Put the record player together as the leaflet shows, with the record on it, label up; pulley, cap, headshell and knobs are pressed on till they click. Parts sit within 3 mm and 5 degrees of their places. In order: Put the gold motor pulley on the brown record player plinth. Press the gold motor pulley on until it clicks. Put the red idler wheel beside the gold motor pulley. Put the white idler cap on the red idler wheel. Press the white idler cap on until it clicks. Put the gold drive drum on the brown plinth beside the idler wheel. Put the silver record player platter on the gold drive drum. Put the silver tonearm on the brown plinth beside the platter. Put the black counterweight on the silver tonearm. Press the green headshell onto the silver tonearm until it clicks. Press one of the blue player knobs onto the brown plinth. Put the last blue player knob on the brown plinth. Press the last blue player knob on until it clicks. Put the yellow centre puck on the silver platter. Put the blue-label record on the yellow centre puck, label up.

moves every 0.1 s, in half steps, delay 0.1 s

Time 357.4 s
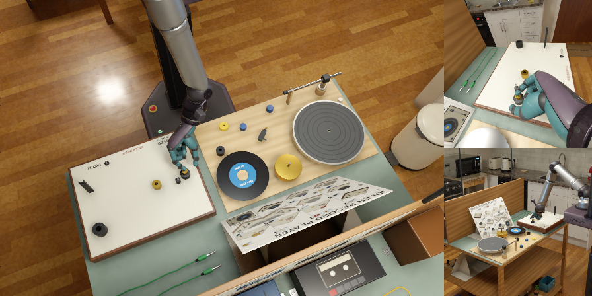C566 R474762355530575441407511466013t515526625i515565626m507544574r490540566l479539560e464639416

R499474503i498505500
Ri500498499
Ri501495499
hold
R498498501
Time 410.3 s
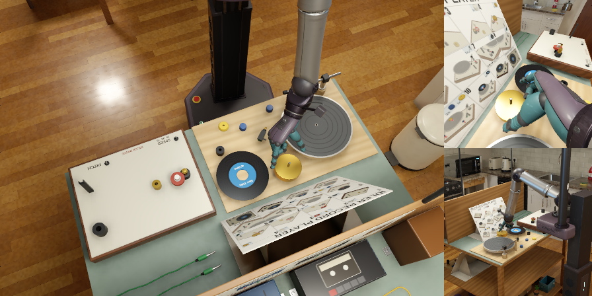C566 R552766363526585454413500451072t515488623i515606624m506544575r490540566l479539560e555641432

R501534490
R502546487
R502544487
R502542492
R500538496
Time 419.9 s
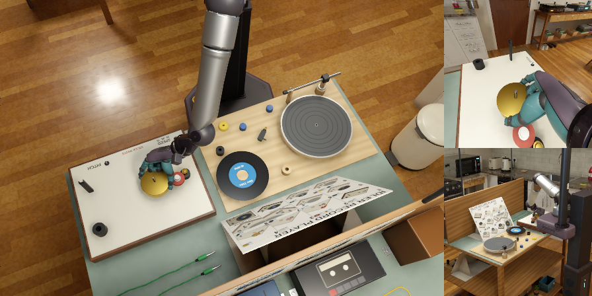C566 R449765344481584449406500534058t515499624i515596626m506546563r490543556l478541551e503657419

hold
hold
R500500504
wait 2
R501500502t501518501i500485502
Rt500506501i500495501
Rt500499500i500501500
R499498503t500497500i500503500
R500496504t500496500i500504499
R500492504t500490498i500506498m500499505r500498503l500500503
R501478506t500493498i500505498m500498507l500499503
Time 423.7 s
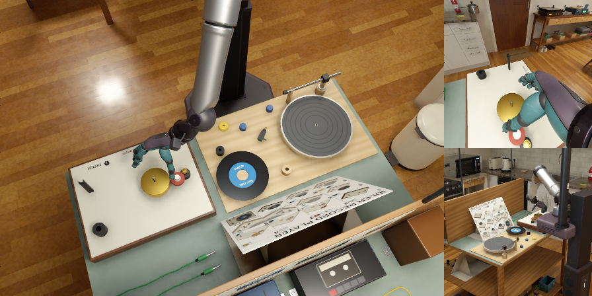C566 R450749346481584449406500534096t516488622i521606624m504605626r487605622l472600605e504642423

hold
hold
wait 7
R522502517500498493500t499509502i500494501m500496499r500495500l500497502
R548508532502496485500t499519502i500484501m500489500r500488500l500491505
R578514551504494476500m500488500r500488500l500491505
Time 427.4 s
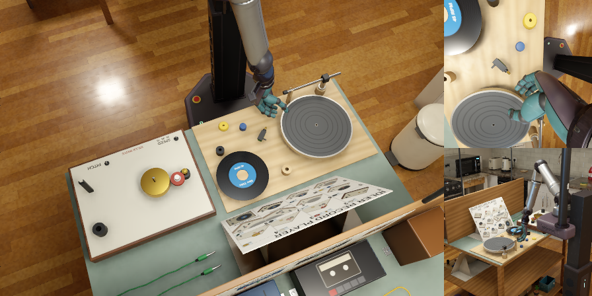C566 R549770407574562472443579522045t515517624i521577625m504576625r488577622l473579610e506632427

R513512499
R526522496498498501500
R537524491498498497500
R540514489
R539506490498500492500
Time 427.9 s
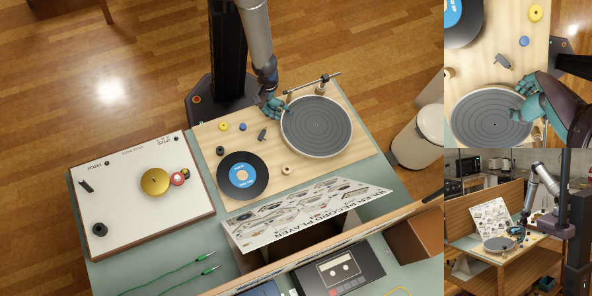C566 R553774406574561473443579521045t515517624i521577625m504577625r488577622l473579610e512634426

R543500490496500493500
R545500489495500491500
R543500490498500492500
R526500493498500492500m500497500
R506500499498500492500
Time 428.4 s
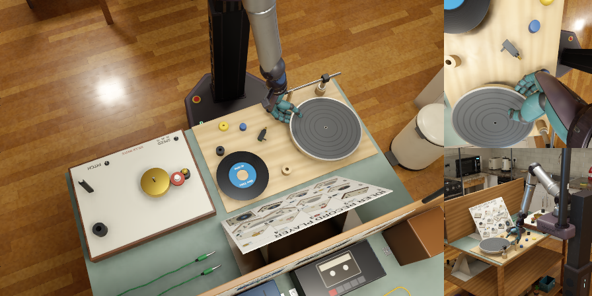C566 R562774404577557471447582520046t515517624i521577625m504578626r488577622l473579610e517636424

Rm500497499
hold
Rm500497499
Rm500498500
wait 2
R491510485494492499500m500499500e474518492
R484520470489486497500e455534488
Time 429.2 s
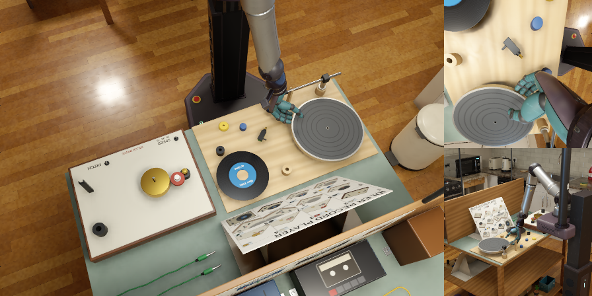C566 R562774403579554471449584519045t515517624i521577625m504576625r488577622l473579610e516637424

R490522461489484497500e454540486
R507520465490486499500e478536488
R530510477493490500500m500501500e506520491
R542506488m500502500e529512494
R535500495e531504497
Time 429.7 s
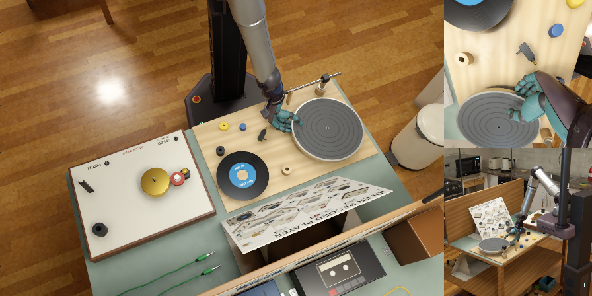C566 R563778397582552475449585508045t515517624i521577625m504575625r488577622l473579610e510644422

Re521502499
hold
hold
Rm500501501l500499499
hold
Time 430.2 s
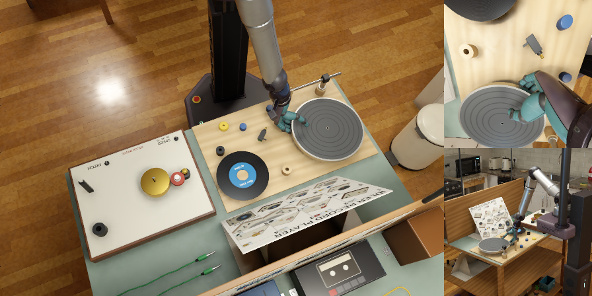C566 R567778396582552476448585508045t515517624i521577625m504576625r488577622l472580609e515644421

R499498503499500494500t500505500i500495500m500496500r500495500l500501500
R497498502495500484500m500495500e472514496
R493500504494500475500t500505500i500501500m500495500r500495500
R493498504491500470500t500504500m500499500r499500500e445532494
R498498504493500474500t501506499i499495499m500498499r500499500e450532495
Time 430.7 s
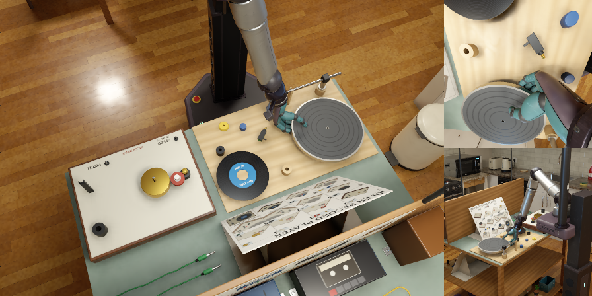C566 R567778396586543475456590505038t515522624i521576625m504573626r488573622l472581609e511646421

R509498504494500478500t501517496i499488498m500495498r500497499l500499500
R522498501496500486500t502525492i499483497m500491497r501496499l500498500
R535498500496500490500i500486497r500496499
R541498498498500492500t501509497i500489498m500493499r500498500
R543498497499500494500t498479506i501502502m500502502l500492500
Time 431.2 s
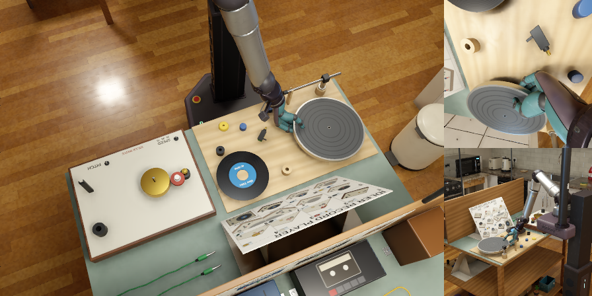C566 R570777396591532473468595502011t517542619i521568624m504568624r488570621l472580609e506651420

R534498498t498475506r500500501
Ri500503501m500503501
R508498502499500498500t500495500
Rt500504499
hold
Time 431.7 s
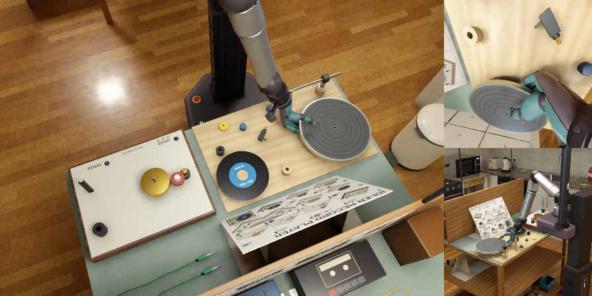C566 R575777395592530473469595502036t515520625i521571626m504571626r488571622l472572609e510652419

Ri500498499
Rt500505500i500497499
Rm500499499
Rt500504500i500499500
Rt500504500
Rt500504500
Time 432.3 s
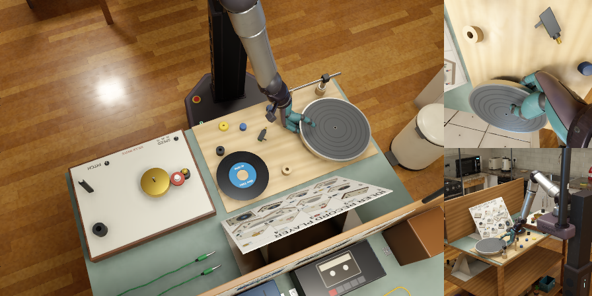C566 R575777395592530473470595501028t515528624i521571626m504570625r488570622l472572609e510652419

Rt500504500
Rt500503500
Rt500504500
hold
Rt500503500
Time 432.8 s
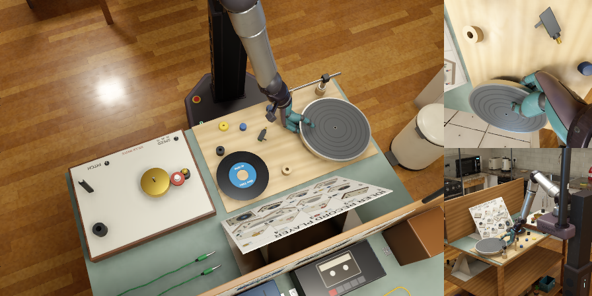C566 R575777395592530473469595501022t515533624i521571626m504570625r488570622l472572609e510652419

Rt500503500
Rt500503500
Rt500503500
Rt500503500
Rt500503500
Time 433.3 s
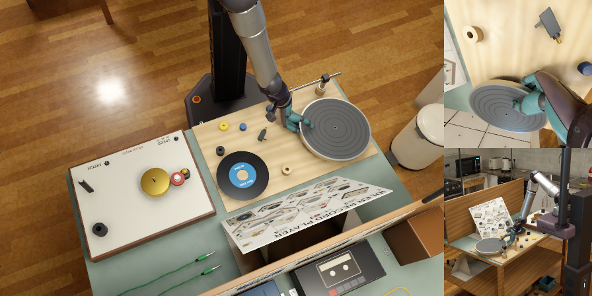C566 R575777395592530473469595501018t515538624i521571626m504570625r488570622l472572609e510652419

Rt500503500
Rt500503500
Rt500505498i500495499m500498500r500498499
Rt501515493i500489497m500495498r500497499l500499500
Rt503524487i499484495m500492497r500496499l500498500
Rt503524487m500492497
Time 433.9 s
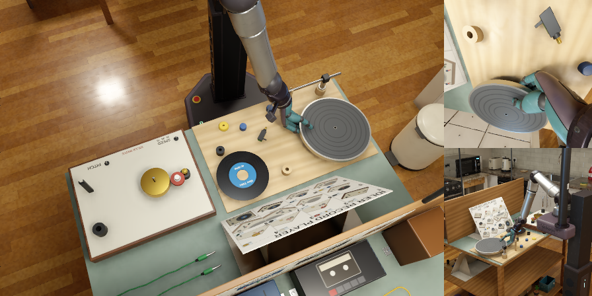C566 R575777395592530473469595501011t515543623i521569625m504569625r487569621l472572609e510652419

Rt503523488i499485496r500496499
Rl500498500
Rt503522489i500484496
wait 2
R498494501496502486500
R497490502493500474500
R495486503490500464500
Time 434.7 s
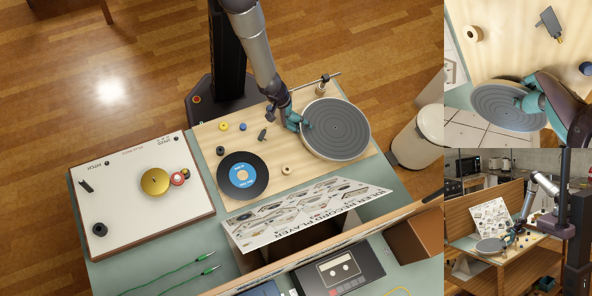C566 R575777395593526473473596500010t516544623i521569625m504568625r487569621l472570609e510652419

R495482503489500460500l500498500e418558504
R495482503488500458500e420562507
R495480503488500458500
R495480503488500458500i499486496l500498500
R495478503489500460500
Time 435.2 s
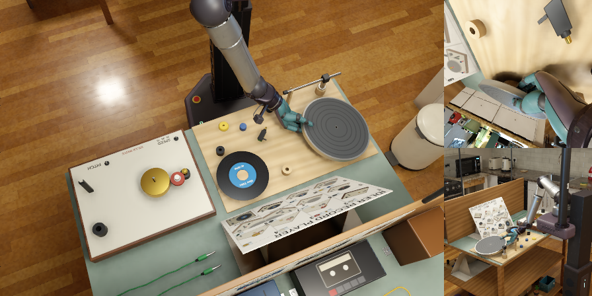C566 R575773396596497472501600492011t515543623i521568625m504569624r487568621l472568609e494664420

R495470503489500460500
R495460503488502458500r501497500l500498500
R498450501487500456500
R499448503488500458500m501487497r501496499
R501460502492500468500
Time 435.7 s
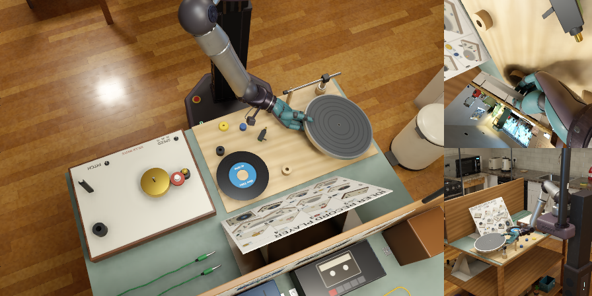C566 R574765396591469473527595484014t515543623i521571625m504573625r488571622l472566609e485674422

R501474502
hold
hold
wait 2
Rt502523489
R485492498499504491500
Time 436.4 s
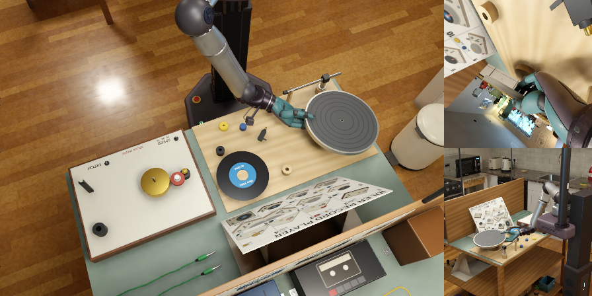C566 R574761396588461474535592482015t516542623i521571625m504573625r488571621l472566609e483676423

R455490492499510491500
R423486486499518491500
R400484482499522491500e442496528
R389482479498524489500e443494530
R386482479498522489500
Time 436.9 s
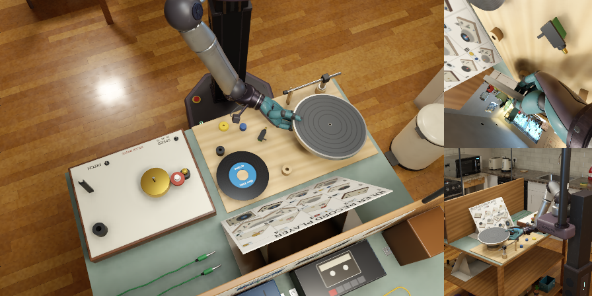C566 R560760393585461465533592478015t515542623i521571625m504573625r488571621l472566609e476674426

R386482479498520489500
R386482479498520489500
R384482480498522489500
R386482479498526489500
R386480479498530489500
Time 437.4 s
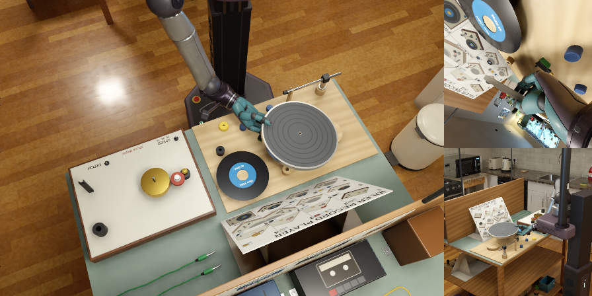C566 R535757388578459452531591473015t515542623i521571625m504573625r488571621l472566609e464670434

R388482478498532489500
R388482478497530488500e455502542
R388482478497528488500e460502539
R389480479496528490500e465502535
R388480478496528490500e469498533
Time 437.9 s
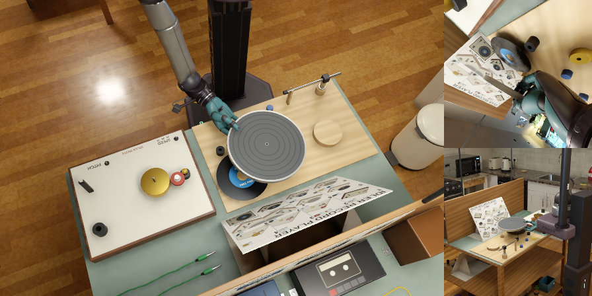C566 R510755382564457436528590467015t515542623i521571625m504573625r488571621l472566609e454667442

R388482478496528490500
R388482478496528490500
R388480478496530490500t503522490r500496499
R388480478494532490500
R390480478494532490500
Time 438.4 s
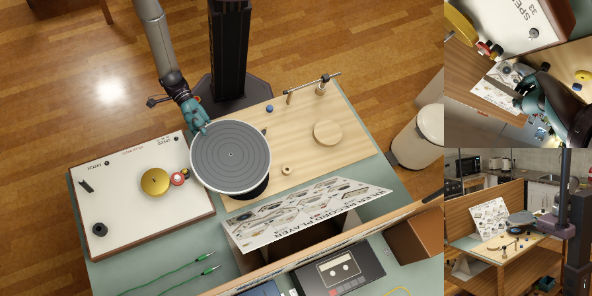C566 R484752376548456424522590462015t515542623i521571625m504573625r488571621l472566609e448665450

R392480477495526491500
R392480477495522491500
R392480477496520493500e487506517
R392480477494520494500e490510513
R392480477494522494500
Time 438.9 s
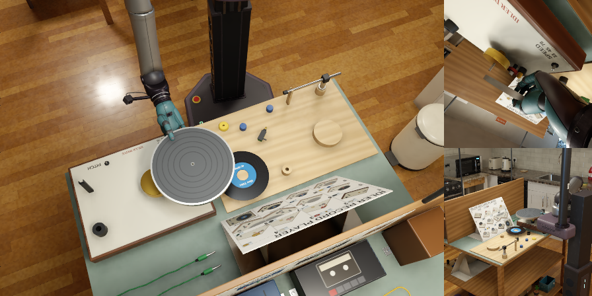C566 R460749371532455417517590459015t516542623i521571625m504573625r488571621l472566609e444664456

R396482477493524493500
R403484480493524493500
R421494483493520493500
R447508490494512494500
R474514495
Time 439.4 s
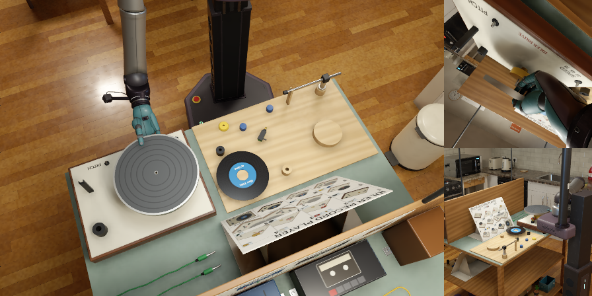C566 R438748366518455413512589456015t515542623i521571625m504573625r488571621l472566609e442665458

R493510500
R500500500
Rr500497500
R503494501491500496500
R503494501490500495500
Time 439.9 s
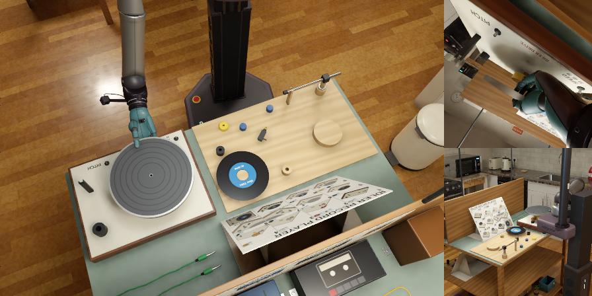C566 R436750366517455412511589457015t515542623i521571625m504573625r488571621l472566609e442668458

hold
R503492501490500495500
hold
hold
R504498502491500496500
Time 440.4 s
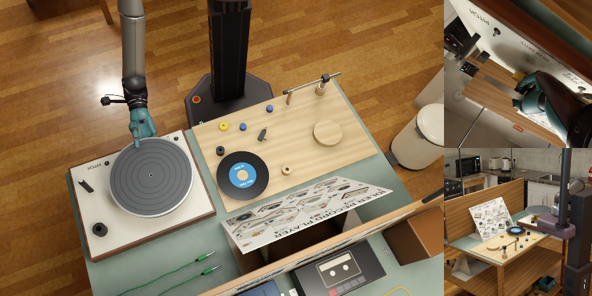C566 R436750366516453413512588455015t515542623i521571625m504573625r488571622l472566609e442670459

R505504504490500495500
R505504504
R504502502
R503502501
R503506501
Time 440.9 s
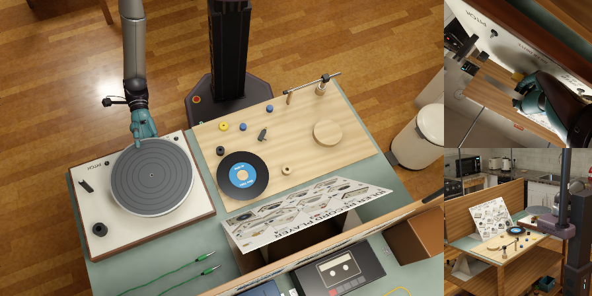C566 R436752366516452414513587453015t515542623i521571625m504573625r488571621l472566609e441672459

R503508501
R503510501
hold
hold
hold
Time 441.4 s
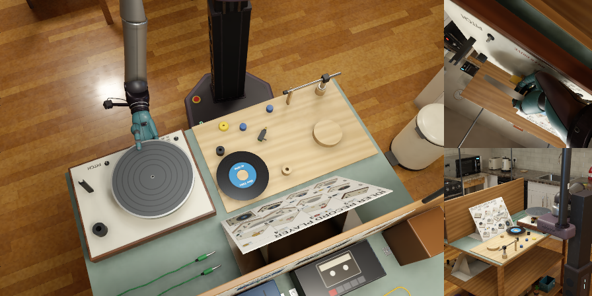C566 R436755366516452414513587453015t515542623i521571625m504573625r488571622l472566609e442675459

hold
Rt503521491r500496499
hold
R503490501
hold
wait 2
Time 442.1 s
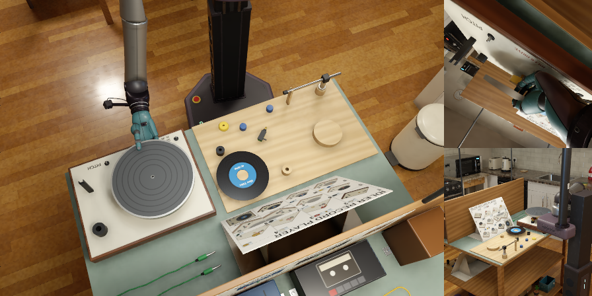C566 R436755366516452414513587453015t515541624i521571625m504573625r487571621l472566609e442675459

hold
R503502501502500499500
R503512501510500501500
R504520502517500501500
R504520502517500501500
R501512502510500501500
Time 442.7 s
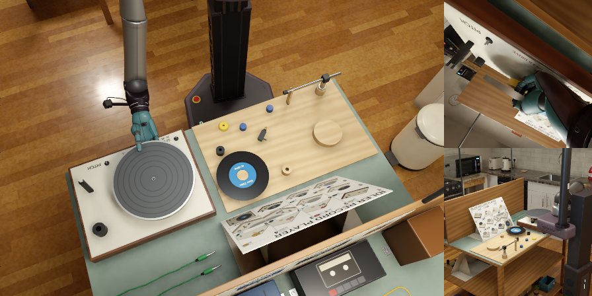C566 R436758366517459410512591460015t515542623i521571625m504573625r487571621l472566609e442673457

R502506503504500500500
hold
hold
hold
R502500503513500506500t502511496i500492498m500494498r500498500e510474487
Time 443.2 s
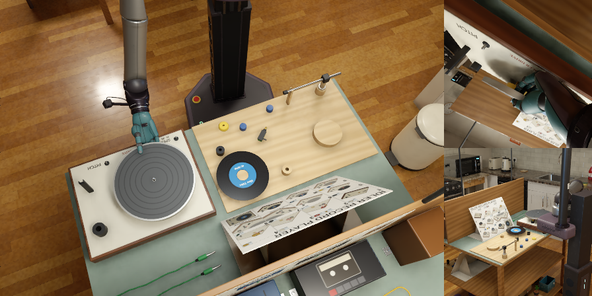C566 R436760366517464408511593466013t515542623i521570625m504571625r487570621l472566609e443671456

R504498502523500511500t500499500i500499500m500499500r500500501l500499500
R504494502530502514500t500498500i500502500m500503500r500503500l500502500
R504492500529502513500t500496500i500505500m500505500r500505500l500504500
R504490500529502513500t500482500i500511500m500512500r500511500l499510500
R503492498529500513500t500478501i500514500m500514500r500509500l500512499
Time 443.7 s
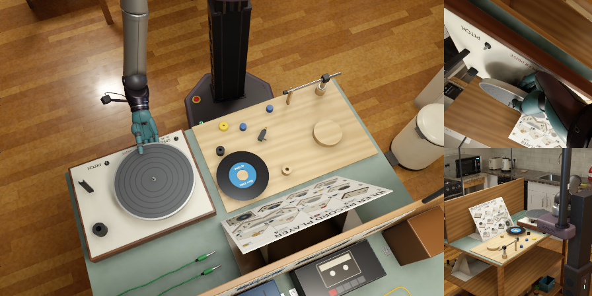C566 R437760365518482403503598482020t516539624i521574625m504574625r487574622l472569609e446662453

R503492501530500514500i500507500m500512500r500503500l500510499
R502494503530500514500t500491500i500498500m500509499r500497500l501504500
R501494516525502513500i500493500m500507499
R498496532517502508500
R491496557m500502500
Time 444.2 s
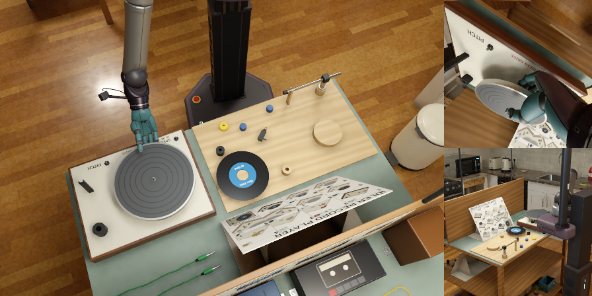C566 R437759366518504402493600503051t515518624i521578625m504588625r487578622l473580609e453650448

R487494578504500502500
R483484588m500499500
R488472583m500495500
R491450562m500491500
R495438541m500490500
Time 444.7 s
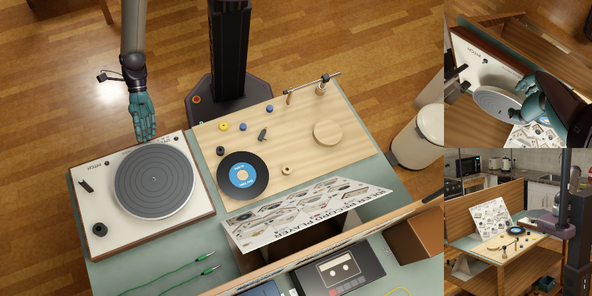C566 R434757381518507402492599506049t515518624i521577625m504586625r487577622l473580609e450644454

R499448522
hold
hold
hold
hold
hold
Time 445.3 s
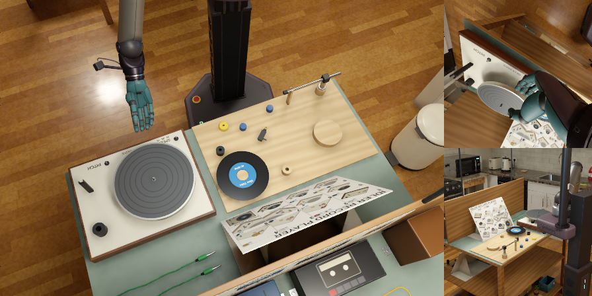C566 R434749385518507402492599506045t515517624i521577625m504578625r487577622l473580609e452636458

hold
R501500502
hold
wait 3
B500494501
B499485503
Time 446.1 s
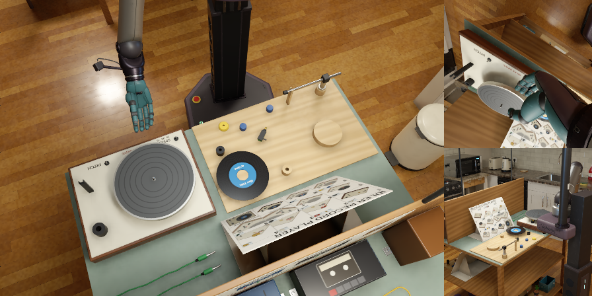C566 R434750385518507402492599506045t515517624i521577625m504578625r487577622l473580609e451636458

B498474506
B498464509
B497456511
B497449512
B497443513
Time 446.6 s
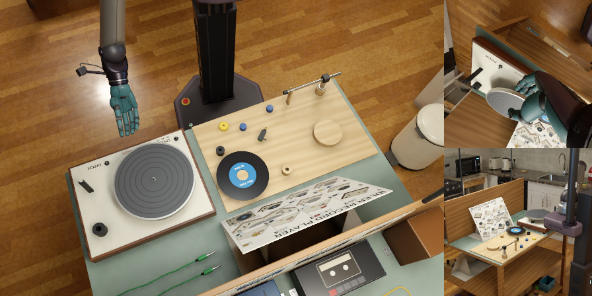C566 R420750380521507402491599505045t515517624i521577625m504578625r487577622l473580609e438636455

B497439514
B496437514
B496436514
B497437514
B497441514
